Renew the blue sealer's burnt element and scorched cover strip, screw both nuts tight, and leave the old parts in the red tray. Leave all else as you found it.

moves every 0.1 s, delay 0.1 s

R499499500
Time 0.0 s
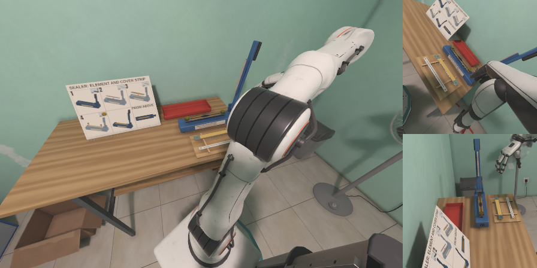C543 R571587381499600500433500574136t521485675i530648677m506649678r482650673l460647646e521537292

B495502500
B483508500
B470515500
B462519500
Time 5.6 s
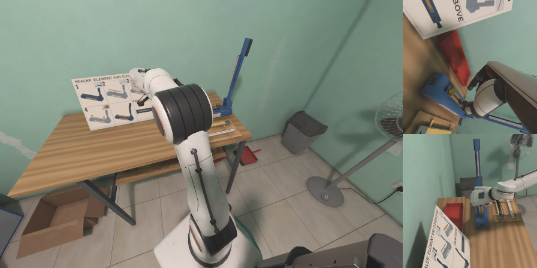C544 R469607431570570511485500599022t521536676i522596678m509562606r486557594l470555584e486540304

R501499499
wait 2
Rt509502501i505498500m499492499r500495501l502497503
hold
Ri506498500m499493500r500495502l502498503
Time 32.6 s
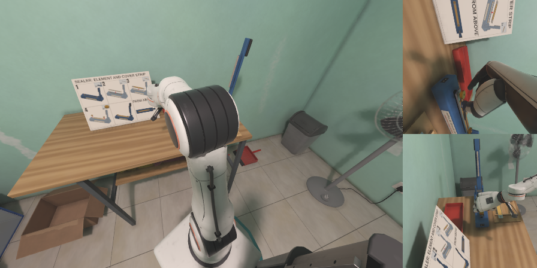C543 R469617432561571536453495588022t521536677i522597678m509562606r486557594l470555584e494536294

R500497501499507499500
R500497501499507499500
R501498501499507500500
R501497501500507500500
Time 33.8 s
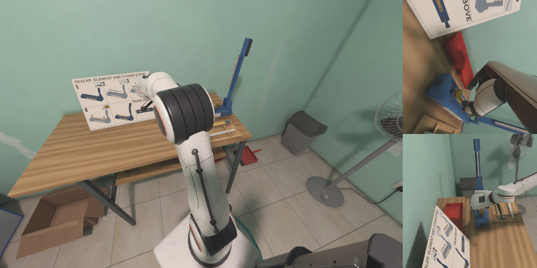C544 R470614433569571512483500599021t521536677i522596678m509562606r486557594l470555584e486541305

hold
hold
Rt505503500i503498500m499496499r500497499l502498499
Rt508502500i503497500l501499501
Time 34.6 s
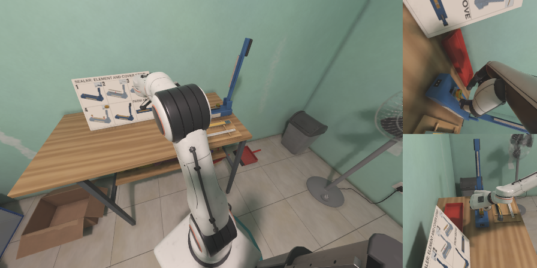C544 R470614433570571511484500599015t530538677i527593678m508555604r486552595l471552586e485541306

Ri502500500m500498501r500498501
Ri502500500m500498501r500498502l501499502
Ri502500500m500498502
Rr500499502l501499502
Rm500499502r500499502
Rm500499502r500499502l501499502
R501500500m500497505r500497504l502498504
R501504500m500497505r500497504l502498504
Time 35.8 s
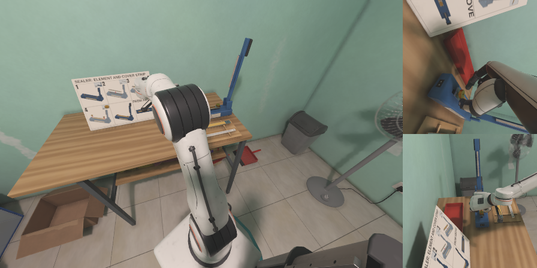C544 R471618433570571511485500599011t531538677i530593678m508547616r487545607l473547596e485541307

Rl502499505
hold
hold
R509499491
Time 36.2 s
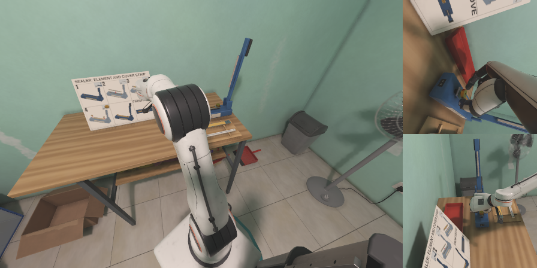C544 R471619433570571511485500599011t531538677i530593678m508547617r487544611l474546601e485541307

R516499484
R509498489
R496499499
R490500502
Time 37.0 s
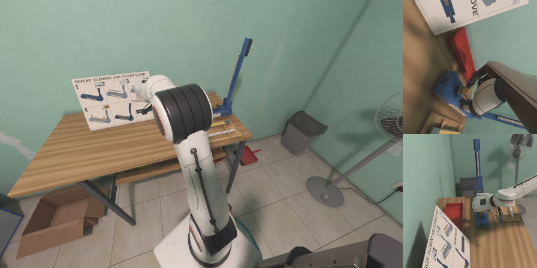C544 R470619430570571511485500599012t531538677i530596679m508547617r487544611l474546601e485541305

R493499493i500489498
R494499491i499487496
R495500494i498485495
R494500513i498485495
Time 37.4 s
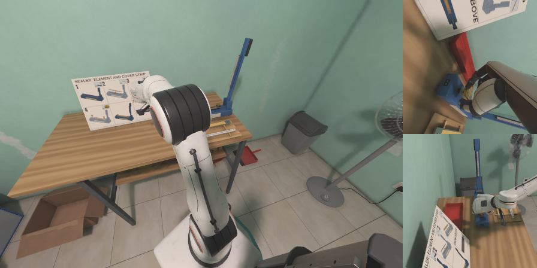C544 R466618428570571512484499599010t531538677i530591677m508547617r487544611l474546601e485540304

R495500531
R499501524i500502501
R505500505i501510503
R510498495t499504500i501510503
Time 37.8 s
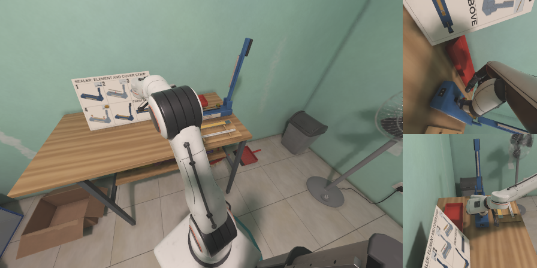C544 R465619436570571510485501599010t532536677i529586676m508547617r487544611l474546601e482544311

R512499495t497506500i500507502
R512499498t495509499i500503501
R512499501t495512498
R512499503t497514497
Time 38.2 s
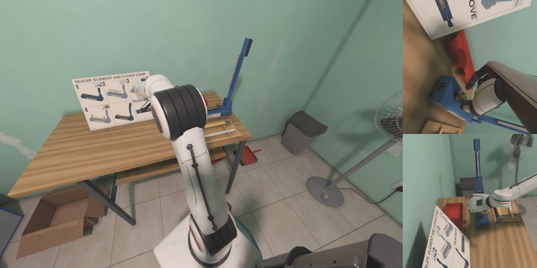C543 R470619434570571511485500599013t527536678i530593678m508547617r487544611l474546601e484542309

R512499505t502516496
R511498507t505515495
R509498504
R506498488t504506498
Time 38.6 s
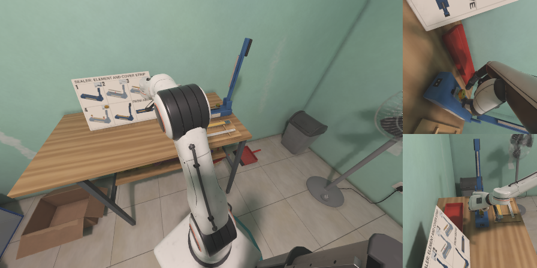C544 R474619436570571511484500599001t527548674i530593678m508547617r487544611l474546601e485542309

R503498472t502495501
R497498478t501483504
R493499494t502487504
R491500502499501500500t501496502
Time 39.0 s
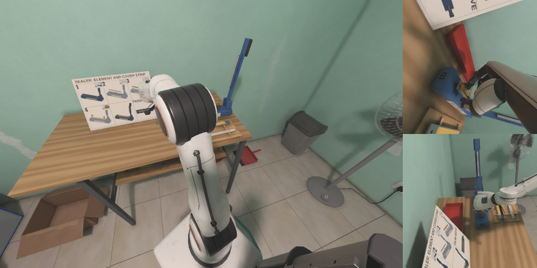C543 R473618430570571512484499599013t530536677i530594678m508547617r487544611l474546601e487540303

R491499501
R491499498i501498499
R492499496i501496499
R493499495i501494498
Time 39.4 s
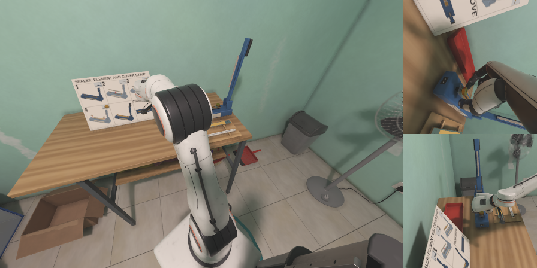C544 R469618429570571511485500599012t531538678i531596678m508547617r487544611l474546601e485541305

R494499493i499491498
R495499492i498489498
R496500495i498487498
R496500514i498487498
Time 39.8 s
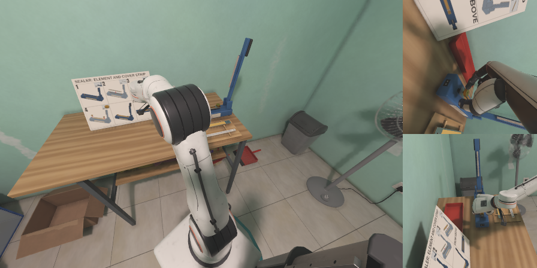C544 R466618428570571511484499599010t531538678i530591678m508547617r487544611l474546601e485540304

R495500532i498491498
R499501524i500502500
R505500504t500501499i501509501
R511498495t499506498i501509502
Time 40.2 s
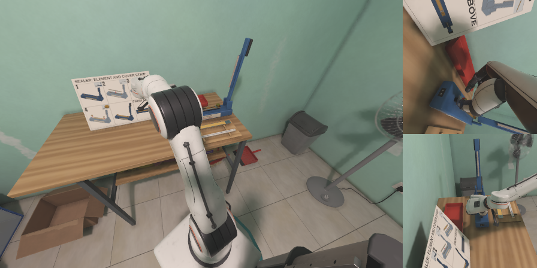C544 R465619436570571510485501599009t532536678i529587677m508547617r487544611l474546601e482544311

R512499495t497507497i501506501
R514500498t494505499
R515500501t489501500
R517499504t488498502
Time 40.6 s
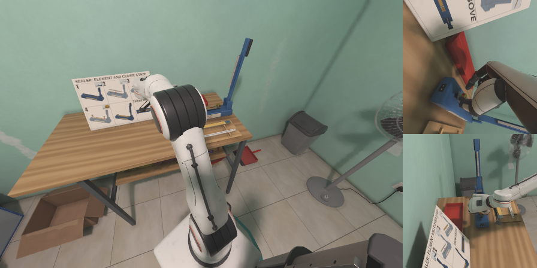C543 R468618434569571510485500599009t536540675i530593678m508547617r487544611l474546601e484542309

R518500505t487496503
R509499499t494502502
R500499490t502502501
R498498490t506502499
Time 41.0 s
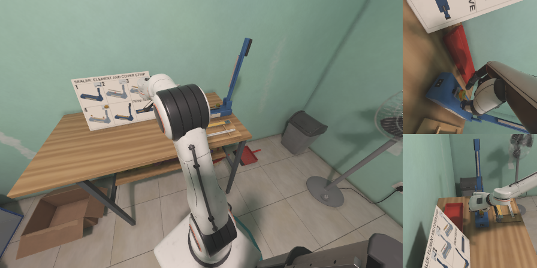C544 R472619433570571510485500599012t523537679i530593678m508547617r487544611l474546601e485541307

Rt507501498
Rt504500499
hold
Rt501500500
hold
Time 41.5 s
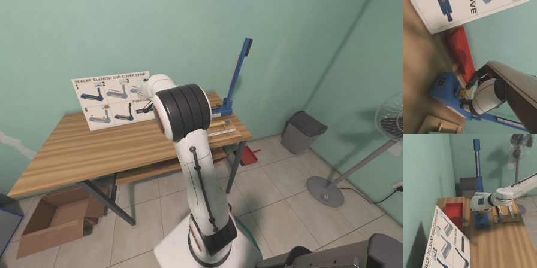C544 R472618433570571511485500599010t531538677i530593678m508547617r487544611l474546601e485541307

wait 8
R496501500502505500500t491498499i493504500m501514488r499511485l498507487
R493503500504509500500
R492505500504510500500t493498500m500511493
R494505500503508500500i498500500m500503500
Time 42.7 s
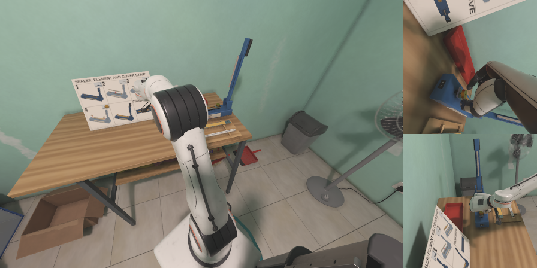C544 R470620433570571507493496600020t523537676i523597678m509560605r486554597l471552589e482543310

R496503500i498500500r500501499l500501499
R499500499500502500500r500501499
Rr500501499l500501499
R501500499500500500500r500501499l500501499
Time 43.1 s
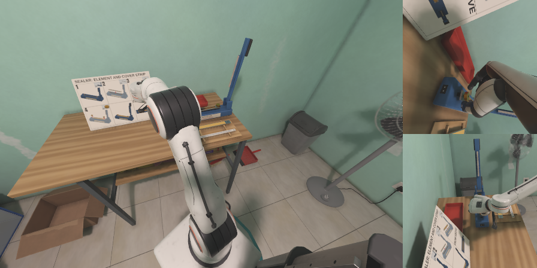C544 R468621433570571504500495600022t521536677i521597678m509562606r486555596l471553587e480545312

Rl500501499
Rt500504499i500498500r499501499l500501498
Rt500506499i500496500
Rt500505500r500501499
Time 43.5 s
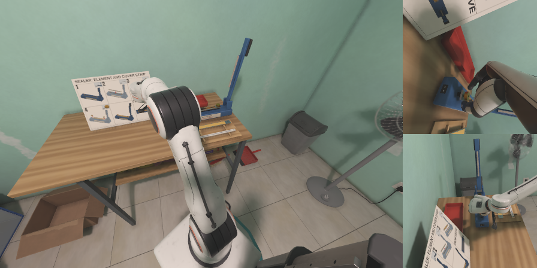C544 R468621433571571504499495600020t521538676i522597678m509562606r486556594l470555585e480545312

Ri500496500
Rt500498500i500496500
Ri500496500
Rt500498500i500496500
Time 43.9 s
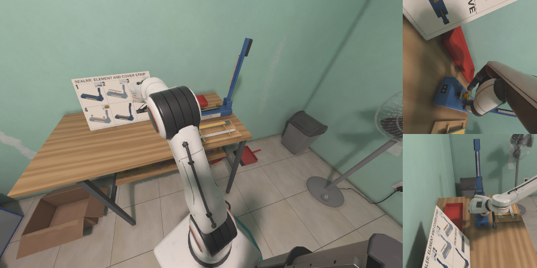C544 R468621433571571504499495600016t521539677i522591678m509562606r486557594l470555585e480545312

Ri500496500
Ri500495500
Ri500495500
Ri500495500
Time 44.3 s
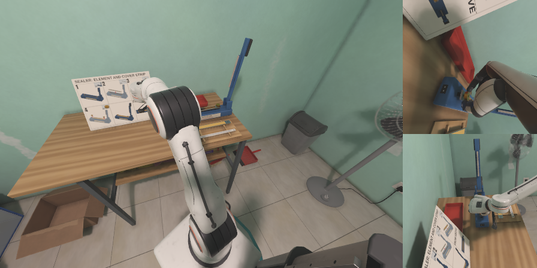C544 R468621433571571504499495600015t521538677i522586678m509562606r486557594l470555585e480545312

Rt500503500i500498500
Rt501508499i501494498m500500498r500500498l500501498
Rt501514497i502488496m500499495r500500496l501500496
Rt501517495i503483494r500500496l501501496
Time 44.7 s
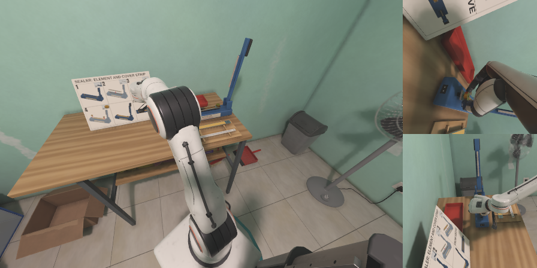C544 R468621433571571504499495600012t521540677i522584678m509562605r486557592l470556583e480545312

Rm500500495r500500496l501501496
Rt501517496i503482494m500500495r500500496l501501496
Rm500500496r500500496
Rm500500496r499501496l500501497
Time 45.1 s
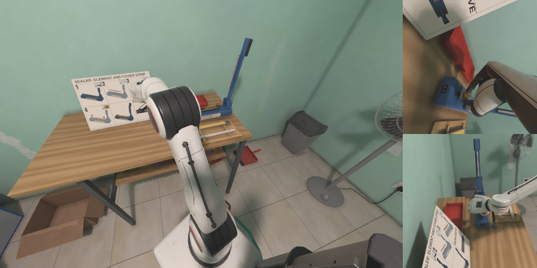C544 R468621433571571504499494600010t521541676i523584678m509562598r486557587l471557578e480545312

Rm500500496r499501496l500501497
R501498499500499500500m500500496r500501496l500501497
R501496499500497500500m500500496r500501497l500501497
R501496498500494500500
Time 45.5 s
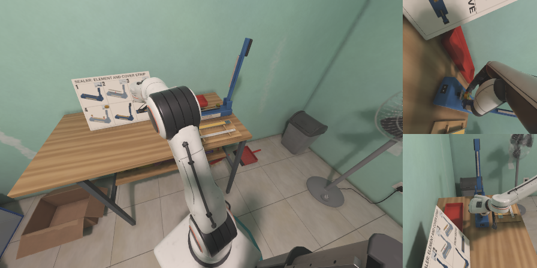C544 R468621433571571505498495600010t522541677i523584678m509562593r486558582l470558574e481544311

R501496497500490500500m500501497r499502499l500501498
R501496497500487500500
R501496496501486501500t500517495m500502498r499502499
R501499496500485501500
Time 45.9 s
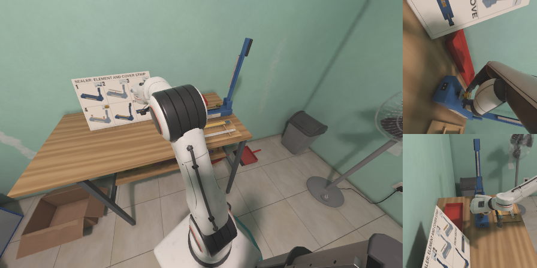C544 R468620432569570516483495598011t521541677i523584678m509563590r486559580l469559572e486540304

R501500496500484501500
R502499496500484501500
R502499496500484501500
R502499496500485501500
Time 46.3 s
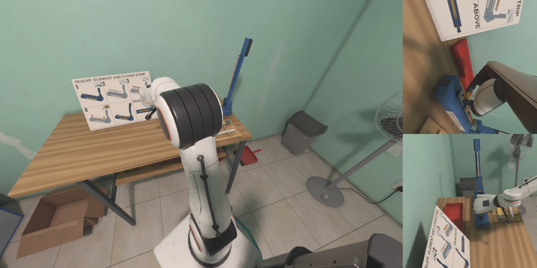C543 R468620432564570532460495592011t521541676i523583678m509564589r485560580l469559572e492537296

R502498496500487500500
R502496498500492500500
R502494499500497501500
R501494499
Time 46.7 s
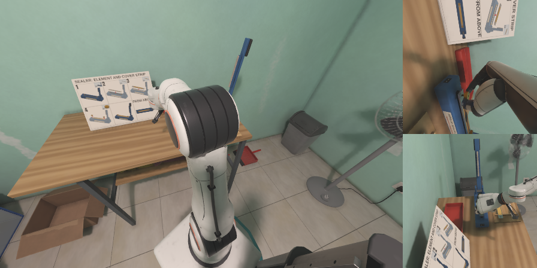C543 R468619432558570541446495584011t521541676i523584678m509564589r485560580l469559572e495535292

R501494499
hold
hold
R500499500t503517495r500501499
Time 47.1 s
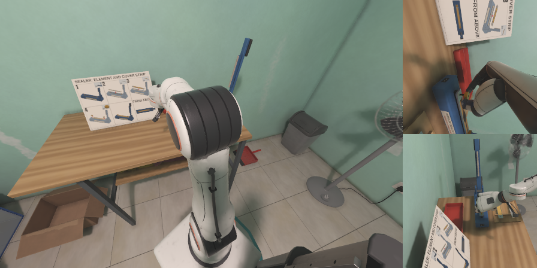C543 R468617432557571541446494584011t521542676i523583678m509564589r485560580l469559572e496535291

hold
hold
hold
R489495497500504500500
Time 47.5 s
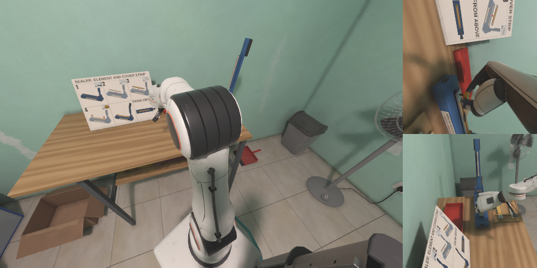C543 R468617432557571541446494584011t522542676i523583678m509564589r486561579l469559572e496535291

R475492495500508500500
R460494494500512500500
R453500493500515499500
R455512492500514499500
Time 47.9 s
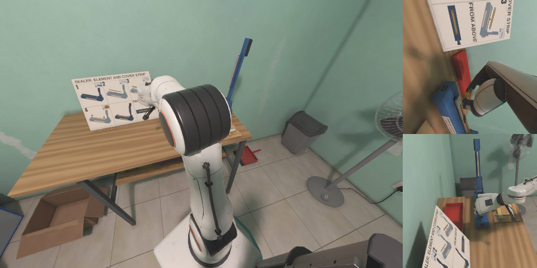C543 R456615430562571533458494591011t522542676i523583678m509564589r486561579l469559572e487538299

R465524493500511499500
R481535496500507499500
R494539499
R501533499
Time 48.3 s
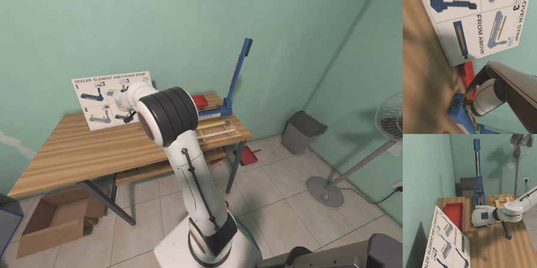C544 R444629427567570523472495596011t522542676i523583678m509564589r486561579l469559572e476544307

R501524499
R500518499
R500513500500499501500
R501506499
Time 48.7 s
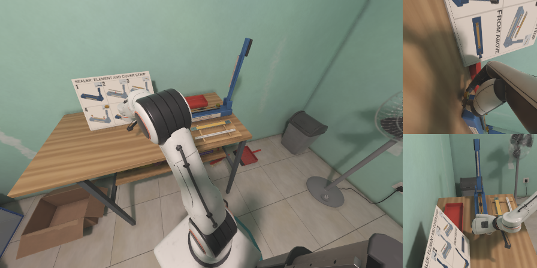C544 R444637427567570524471495596011t522542676i523583678m509564589r486561579l469559572e475546309

hold
hold
hold
Rt502508498i501492497
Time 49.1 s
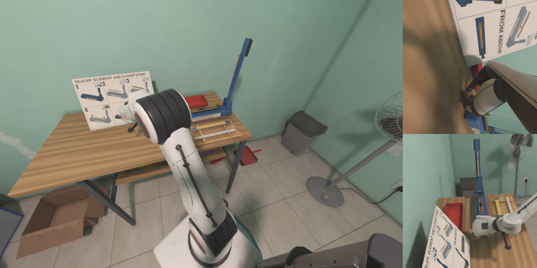C543 R444638427567571524471495596011t520542676i523584678m509564589r486561579l469559572e475545309

Rt501500500i500499500
Rt500499500i500501500
Rt500498500i500501500
Rt501498500i500501499
R501500500t501497500i500502499
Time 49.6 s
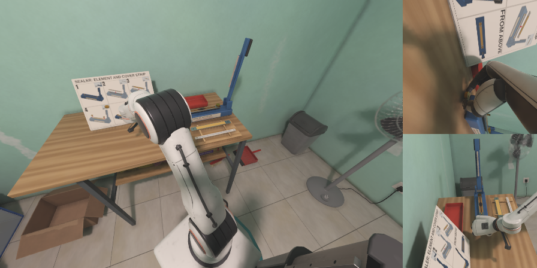C543 R444638427567571524471495596013t519541676i523586678m509564589r486561579l469559572e475545309

Rt502491501i499511500m500498506r500500504l501498505
Rt502490501i499511500m500499506r500498505l500498504
Rt503490501i499507500m499499511r500497510l501498508
Rt504492501m499500506l501499504
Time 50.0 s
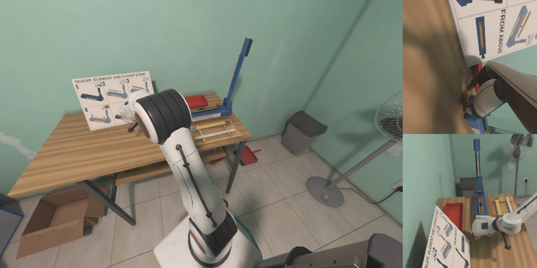C543 R444638427567571524471495596024t519534676i522597678m509563595r486559584l469557576e475546309

R501493499i500499500m500501505r500500505
R501479499m500500503r500500503l500500502
R501463500t502501500m500500503r500500503
R502451500t499506500m500500503l500500502
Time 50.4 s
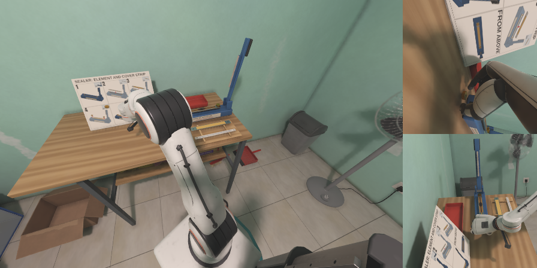C544 R444633427567571524471495595031t523528677i522597678m509562602r486558592l469556581e477544307

R510448502500501500500t499508500m500500503r500499502l501500502
R523454506499502500500t498506500l501500502
R537466510499503500500t499503500m500500502
R547480513499503500500l500499502
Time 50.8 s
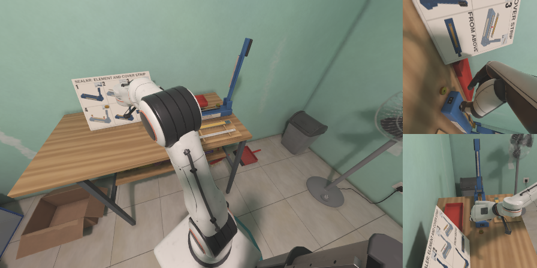C543 R451612429567571523472495596023t521536677i522597678m509562605r486557594l470556583e483540303

R552491515499503499500
R553496516500503499500
R554498516500503500500
R554497515500503500500
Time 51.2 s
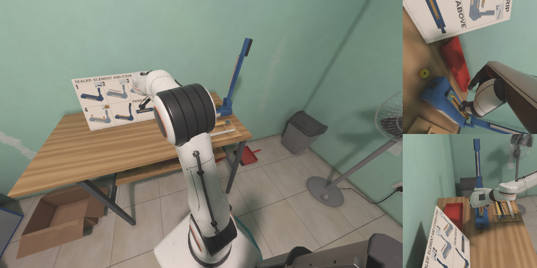C544 R473609435568571519477497597022t521536677i522597678m509562605r486557594l469555585e489539302

R554498515500503499500
R554498515500503499500
R553498515499503499500
R554498515500503500500
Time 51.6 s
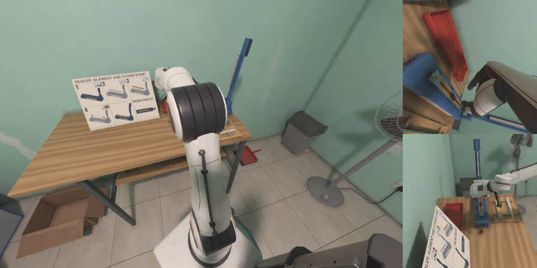C544 R499608443569571513482499598022t521536677i522597678m509562605r486557594l469555585e494539305

R553498515500503500500
R553498515500503499500
R543504513500503499500
R529513508
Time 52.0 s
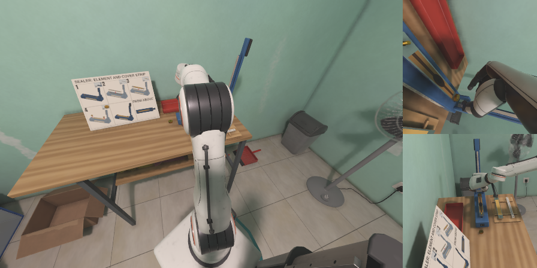C544 R519608448570571510486500599022t521536677i522597678m509562605r486557594l469555585e498540309

R514513503
R504506500
R500501499
hold
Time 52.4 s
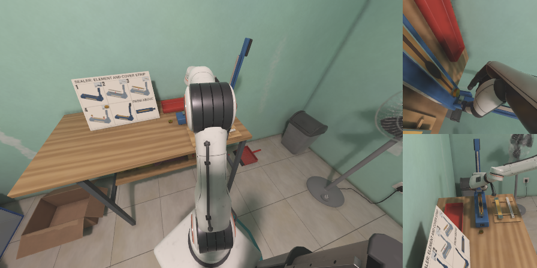C544 R525613450570571509487500599022t521536677i522597678m509562605r486557594l469555585e499541311

hold
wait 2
R499499499
hold
hold
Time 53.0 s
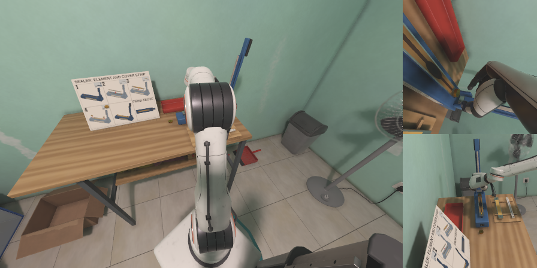C544 R524613450570571509487500599022t521536677i522597678m509562605r486557594l469555585e499541310

hold
Rt508503500i503496500m499496499r500497499l502499500
hold
Rt507502500m499496499r500497500l501499501
Ri502500500m500496499r500498501l501499501
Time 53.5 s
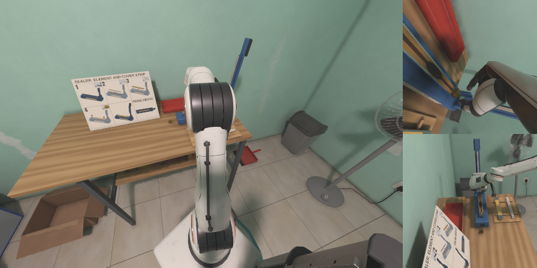C544 R524613450570571509487500599016t529538677i525593678m508558605r486554594l471554585e499541310

Rr500498501l501499501
Ri502500500m500497500r500498501l501499501
Ri502500500m500498501r500498502l501499501
Ri502500500l501499502
Ri502500500m500499502r500499502
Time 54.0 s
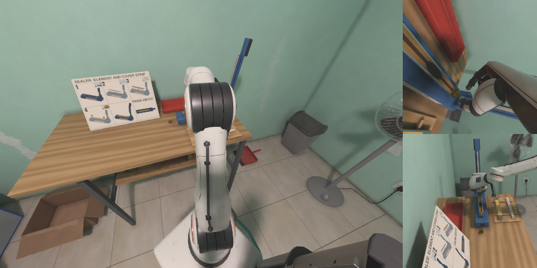C544 R524613450570571509487500599013t530538677i529593678m508553606r486550598l471552588e499541310

Ri502500500m500499502r500499502l501499502
Rm500499502r500499502
Rm500499502r500498502l501499502
R500500499m500497505r500497504l502498504
R501506499m500497505r500497504l502498504
R502513500m500497505r500497505l502498504
R503516500m500498505r500497505l502499504
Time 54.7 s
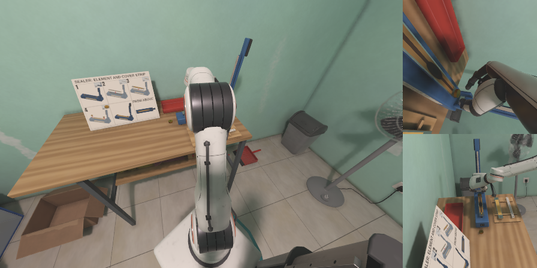C544 R525615450570571509487500599011t530538677i530593678m508549612r487547604l473549593e499541311

R504513500r500497505l502499505
R503506500l502499505
R501501499l501499505
Rl501499504
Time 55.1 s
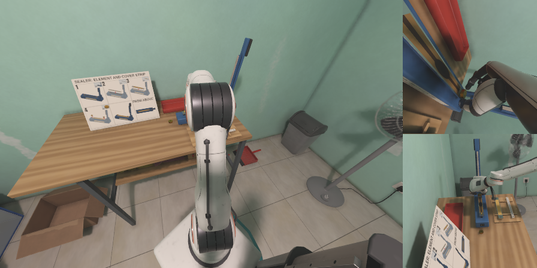C544 R526620450570571509487500599011t530538677i530593678m508548617r487543611l474547599e499542312

hold
R501499498r500500499
R508499491
R514498484
